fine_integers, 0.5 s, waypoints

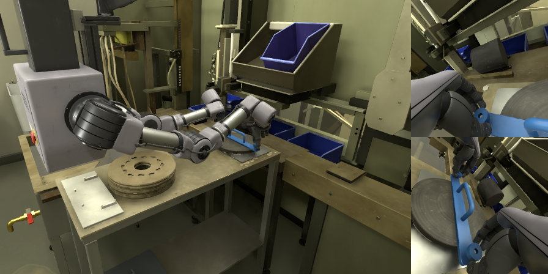R 738 -131 63, 15 -1 -99, 62 78 9, 28, tips 15 22 124, 22 65 126, 5 64 125, -11 40 66, -27 38 60. L 741 124 63, 14 -1 -99, -76 -64 -11, 25, tips 15 -25 125, 22 -64 126, 5 -65 126, -11 -40 66, -27 -38 59. Base. Camera -131 -846 578, 57 72 -41, 79 -62 2
73814,-13125,6289,10013,28215,687,2796,1517,2173,12392,2210,6545,12567,500,6393,12509,-1133,4035,6613,-2711,3794,5980,74064,12375,6296,-27896,13067,-2054,2497,1453,-2465,12492,2194,-6392,12613,500,-6531,12573,-1128,-3965,6555,-2711,-3788,5916,0,0,0

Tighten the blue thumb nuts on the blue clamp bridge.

73642,-13080,6143,20640,22257,1422,675,1679,4248,11980,2110,5350,12290,500,5538,12183,-1138,4040,6088,-2712,3794,5628,73854,12435,6165,-20198,22645,-1388,754,1639,-4082,12059,2099,-5610,12318,500,-5775,12206,-1135,-4007,6068,-2712,-3791,5606,1,-5,-2
